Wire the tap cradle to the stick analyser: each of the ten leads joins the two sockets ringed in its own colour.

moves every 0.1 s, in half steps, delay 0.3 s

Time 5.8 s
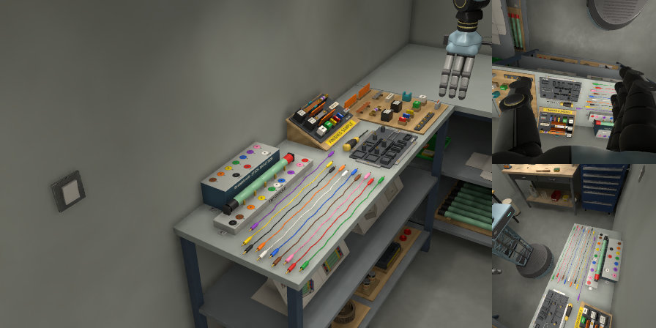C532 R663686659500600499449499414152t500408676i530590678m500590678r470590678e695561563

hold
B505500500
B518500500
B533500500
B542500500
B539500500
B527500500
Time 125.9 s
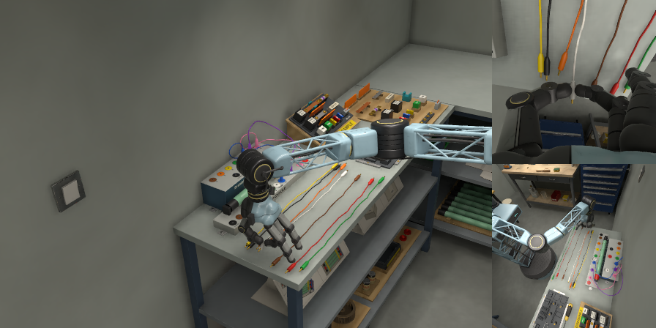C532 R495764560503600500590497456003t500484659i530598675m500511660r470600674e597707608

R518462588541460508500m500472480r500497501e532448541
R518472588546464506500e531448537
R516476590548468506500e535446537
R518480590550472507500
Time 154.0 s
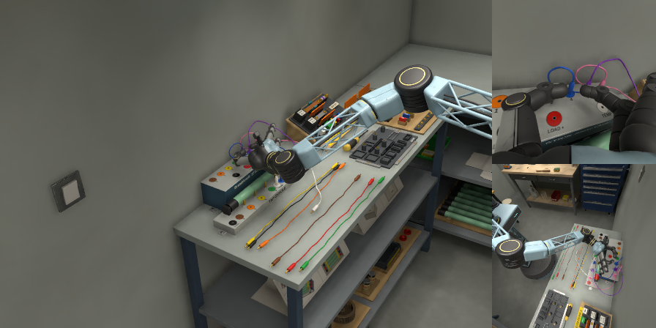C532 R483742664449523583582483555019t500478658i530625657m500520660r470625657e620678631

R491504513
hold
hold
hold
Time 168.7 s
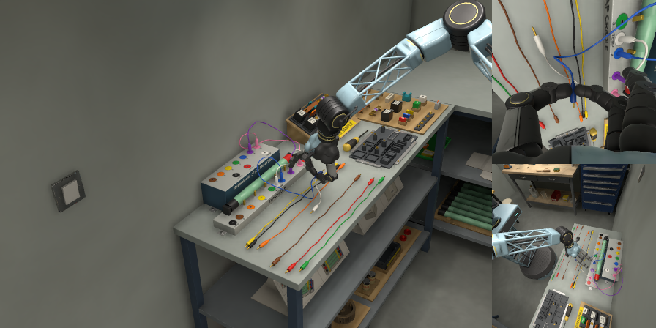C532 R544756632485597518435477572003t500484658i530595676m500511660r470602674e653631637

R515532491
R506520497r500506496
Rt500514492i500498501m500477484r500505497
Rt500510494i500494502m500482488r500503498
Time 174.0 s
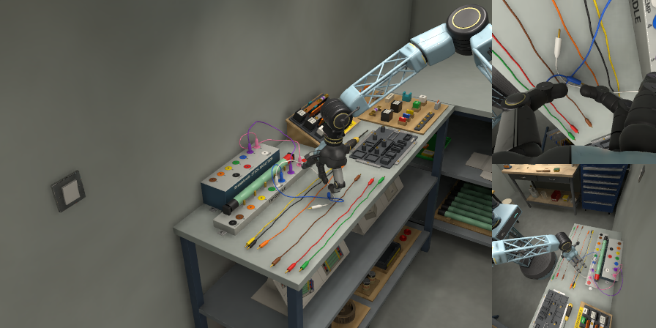C532 R552761628492600502470495595019t500477658i530623658m500520660r470624657e657635639

R500492502490576501500
R500492502490576499500
R500494500490576499500
R500494500490576497500
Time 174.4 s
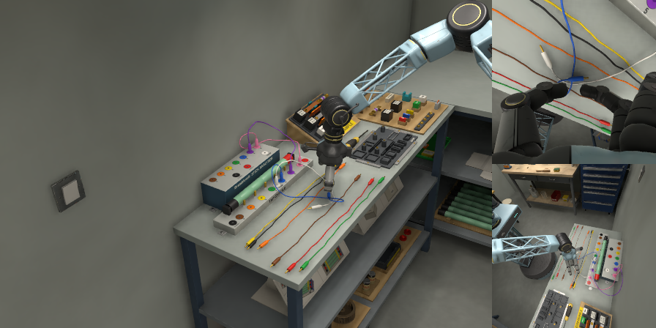C532 R552760628492600499523503597019t500477658i530623658m500520660r470624657e657632638

R500494500490576497500
R500494502490576497500
R502494502490576497500
R502492502490576495500
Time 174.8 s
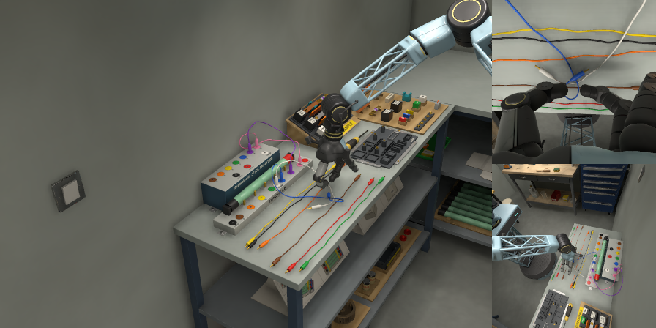C532 R552759628492600496570509570019t500477658i530623658m500520660r470624657e655628636

R502494502488576495500
R500494502488576495500
R502494502491576493500
R502494502491574493500
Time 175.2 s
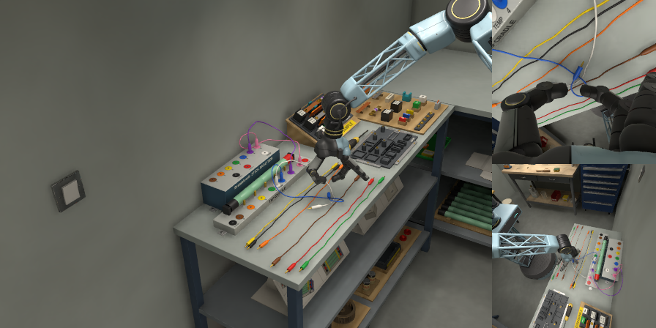C532 R552758629492599494597510523019t500477658i530623658m500520660r470624657e653623633

R502496502491574493500
R504498504489576493500
R502502504489576491500
R502504504491576491500
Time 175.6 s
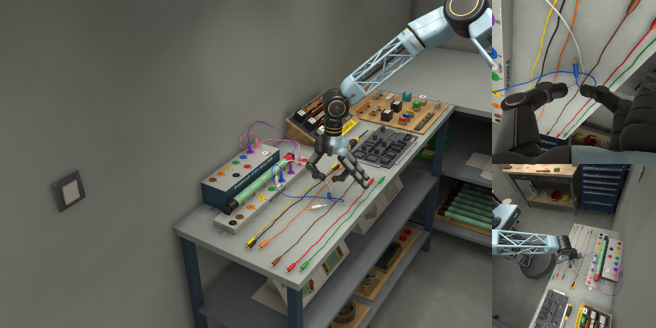C532 R552757629492599490595505469019t500477658i530623658m500520660r470624657e651619630

R500504502491574489500
R502504502489574489500
R500506502489574489500
R500506502491576489500e492500497
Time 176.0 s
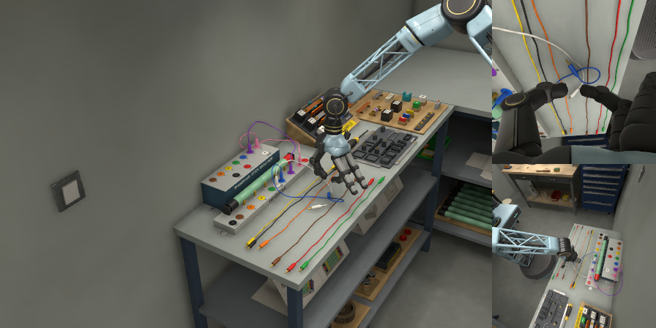C532 R552757630492599487565496424019t500477658i530623658m500520660r470624657e648616627

R500504500491576487500e503510508
R502506502489574487500e509516515
R502508504489574487500e509518515
R500506500491574487500e509518515
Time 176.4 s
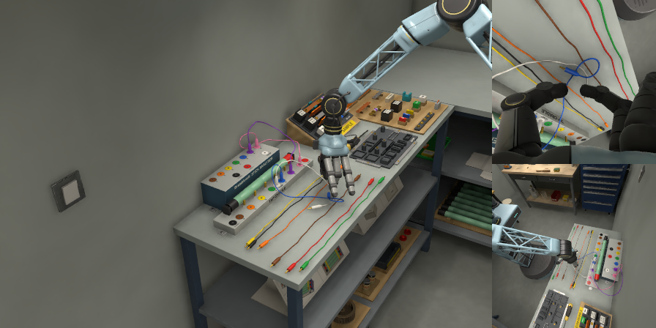C532 R552758630492598484517486402019t500477658i530623658m500520660r470624657e644614625

R500506498491574485500e509516513
R500506500489574485500e507518513
R502508502489576485500e509518513
R500506502489576485500e505514509
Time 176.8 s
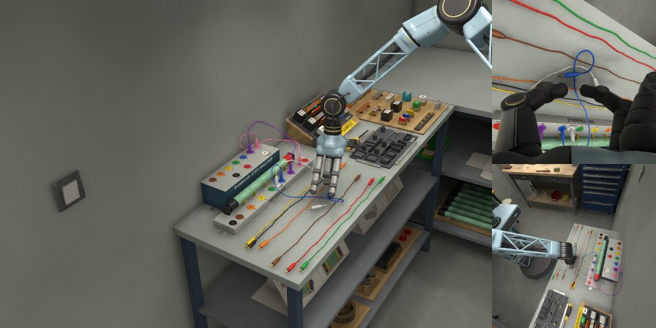C532 R553759630492598481463479409019t500477658i530623658m500520660r470624657e646617628

R500504500490574483500
R500504500490572483500
R500504500493560485500
R500504500495546489500
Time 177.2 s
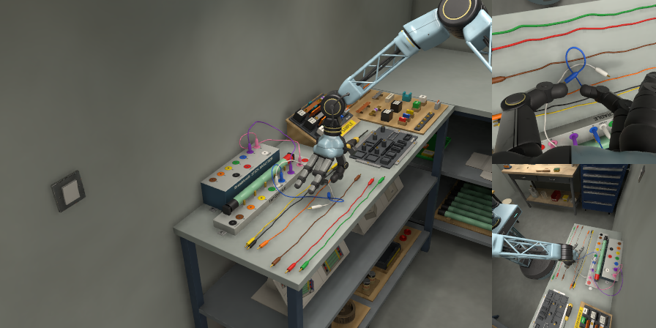C532 R553760630492597478420480443019t500477658i530623658m500520660r470624657e647620630

R500506500497530492500
R500506500496518496500
R500504498
hold
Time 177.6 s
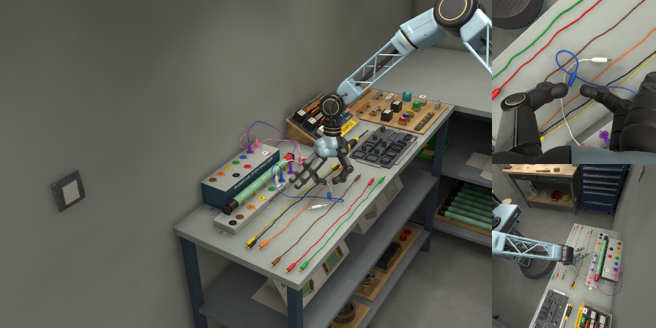C532 R553761630492597476402487483019t500477658i530623658m500520660r470625657e643618627

hold
hold
hold
R498510498502504498500
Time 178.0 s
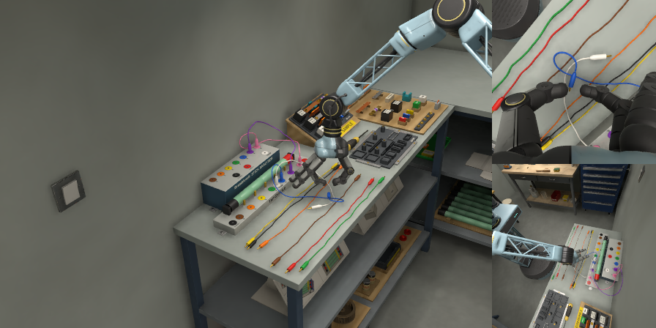C532 R553762630492596475401489492019t500477658i530623658m500520660r470625657e643619627

R496520496502508498500
R497532494502510496500
R498534496502510498500
R497532494
R497526494
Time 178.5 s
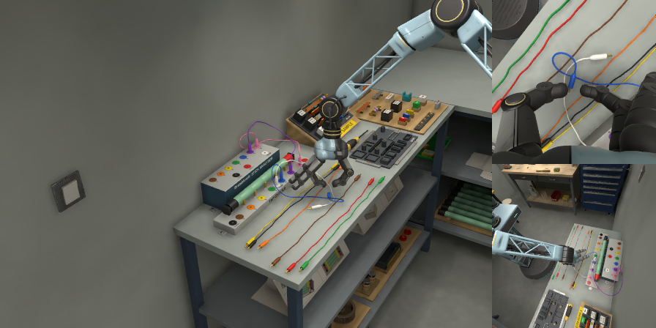C532 R552764630492597476401490494019t500477658i530623658m500520660r470625657e641619626

R498518496
R500512498
R500508498
R500506498
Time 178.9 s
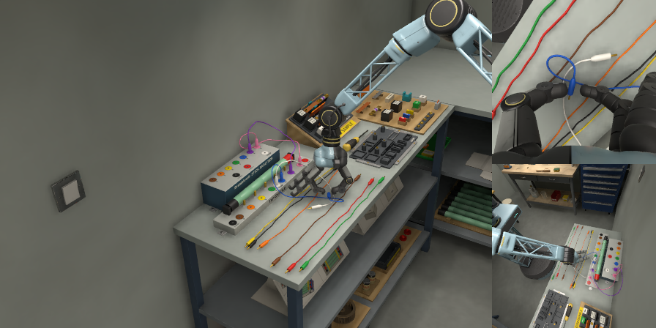C532 R552771629492597477400491498019t500477658i530623658m500520660r470625657e638622626

hold
hold
R500500498
hold
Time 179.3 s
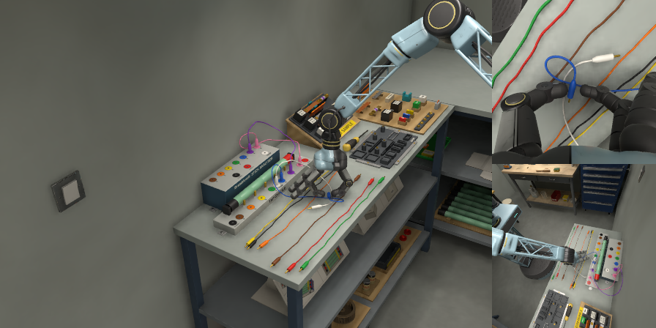C532 R552773628492597477400491498019t500477658i530623658m500520660r470625657e637623627

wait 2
Rt500504500m500496500
R500498500t500505500m500495500
Rt500505500m500495500
Rt500504500m500495500
Rt500504500m500495500
Rt500504500m500495500
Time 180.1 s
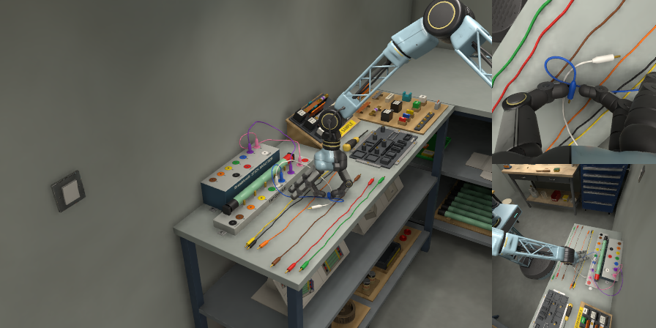C532 R552773628492597477400491498014t500480658i530623658m500517660r470625657e637623627

Rt500504500m500495500
Rt500502498i500501499m500495497
Rt500508493i500498502m500484489r500497503
R500498500t500515489i500494505m500475481r500493506
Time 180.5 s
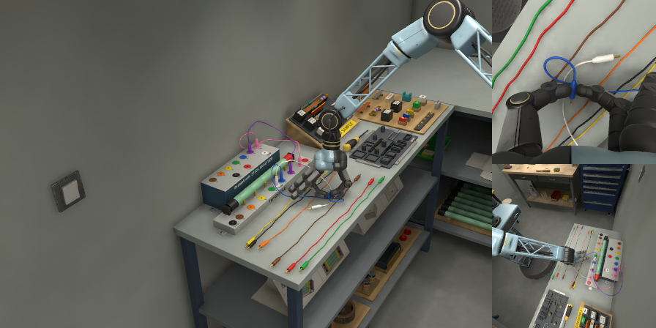C532 R552773628492597477400491498004t500484659i530623658m500512661r470625657e637623627

R500492500t500518487i500491507m500473479r500491508
R500480500t500519487i500491507m500471479r500492506
R500464500i500494504r500491506
R500454500i500498502r500494504e516476495
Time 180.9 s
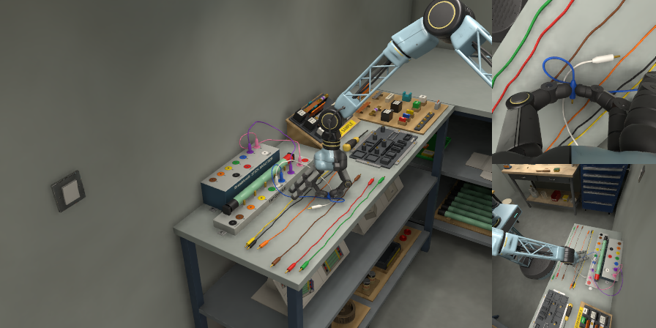C532 R552773628492597477400491498004t500484658i530620661m500511660r470622660e637623627

R500466500m500472480r500498501
hold
Ri500499501
R500500500t500520486i500496502
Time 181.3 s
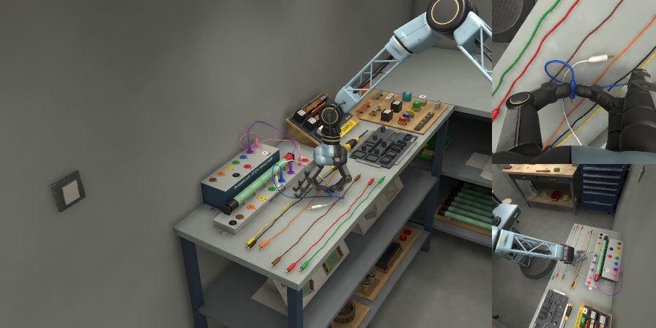C532 R551766628492597477400491498003t500484659i530607671m500511660r470606671e639619625

R502494502500498500500
R503476508500488502500
R504456518502474504500i500496502
R511440535503456510500i500495503
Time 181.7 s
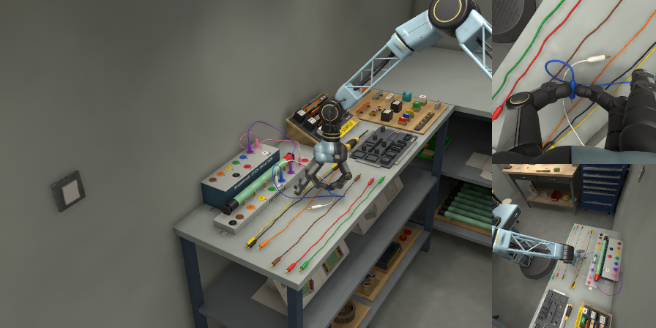C532 R551765628492597477400491498003t500484659i530607671m500511660r470602674e640618625

R514432549505440514500e573510533
R514432562507432517500e579522539
R516434568507432517500
R512436567507432517500
